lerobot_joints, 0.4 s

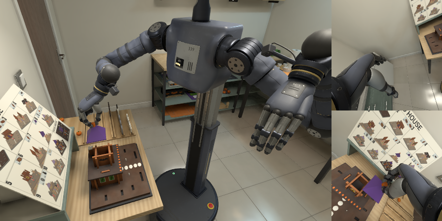R joints 53 38 -64 119 28 -98 77, 511 -139 265, 0 0 -100, 97 -22 0, 7, tips 15 33 124, 24 56 126, 7 55 125, -10 43 56, -22 41 51. L joints -22 56 73 139 86 -109 17, 288 426 448, 0 0 -100, -100 0 0, 96, tips 15 12 123, 21 -106 124, 4 -106 125, -13 -107 122, -28 -104 102. Torso joints 899. Base. Camera 720 514 731, -58 -61 -54, -73 68 3
{"right_j1.pos": 53.3, "right_j2.pos": 37.5, "right_j3.pos": -64.4, "right_j4.pos": 118.8, "right_j5.pos": 28.1, "right_j6.pos": -98.2, "right_j7.pos": 77.0, "right_grip.pos": 7, "right_thumb_x.pos": 14.9, "right_thumb_y.pos": 33.1, "right_thumb_z.pos": 123.7, "right_index_x.pos": 23.5, "right_index_y.pos": 55.9, "right_index_z.pos": 125.6, "right_middle_x.pos": 6.7, "right_middle_y.pos": 54.6, "right_middle_z.pos": 125.3, "right_ring_x.pos": -9.8, "right_ring_y.pos": 42.6, "right_ring_z.pos": 55.6, "right_little_x.pos": -21.8, "right_little_y.pos": 41.4, "right_little_z.pos": 51.1, "left_j1.pos": -21.9, "left_j2.pos": 56.4, "left_j3.pos": 72.8, "left_j4.pos": 139.2, "left_j5.pos": 85.9, "left_j6.pos": -108.6, "left_j7.pos": 17.5, "left_grip.pos": 100, "left_thumb_x.pos": 15.0, "left_thumb_y.pos": 12.0, "left_thumb_z.pos": 123.1, "left_index_x.pos": 21.1, "left_index_y.pos": -105.7, "left_index_z.pos": 124.2, "left_middle_x.pos": 4.0, "left_middle_y.pos": -106.2, "left_middle_z.pos": 125.3, "left_ring_x.pos": -12.6, "left_ring_y.pos": -106.9, "left_ring_z.pos": 121.5, "left_little_x.pos": -28.2, "left_little_y.pos": -104.4, "left_little_z.pos": 102.2, "t1.pos": 899.0, "forward.pos": 0.0, "left.pos": 0.0, "turn_left.pos": 0.0}

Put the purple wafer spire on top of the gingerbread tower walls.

{"right_j1.pos": 55.2, "right_j2.pos": 27.5, "right_j3.pos": -67.1, "right_j4.pos": 113.7, "right_j5.pos": 25.8, "right_j6.pos": -101.2, "right_j7.pos": 78.5, "right_grip.pos": 0, "right_thumb_x.pos": 16.0, "right_thumb_y.pos": 44.8, "right_thumb_z.pos": 120.0, "right_index_x.pos": 22.0, "right_index_y.pos": 49.2, "right_index_z.pos": 123.3, "right_middle_x.pos": 6.2, "right_middle_y.pos": 48.8, "right_middle_z.pos": 122.4, "right_ring_x.pos": -10.0, "right_ring_y.pos": 42.0, "right_ring_z.pos": 55.8, "right_little_x.pos": -21.4, "right_little_y.pos": 41.4, "right_little_z.pos": 51.1, "left_j1.pos": -21.8, "left_j2.pos": 56.7, "left_j3.pos": 73.0, "left_j4.pos": 139.2, "left_j5.pos": 86.2, "left_j6.pos": -108.8, "left_j7.pos": 17.8, "left_grip.pos": 100, "left_thumb_x.pos": 15.0, "left_thumb_y.pos": 12.0, "left_thumb_z.pos": 123.1, "left_index_x.pos": 21.1, "left_index_y.pos": -105.7, "left_index_z.pos": 124.2, "left_middle_x.pos": 4.0, "left_middle_y.pos": -106.2, "left_middle_z.pos": 125.3, "left_ring_x.pos": -12.6, "left_ring_y.pos": -106.9, "left_ring_z.pos": 121.5, "left_little_x.pos": -28.2, "left_little_y.pos": -104.4, "left_little_z.pos": 102.2, "t1.pos": 897.6, "forward.pos": 0.0, "left.pos": -0.1, "turn_left.pos": 0.0}
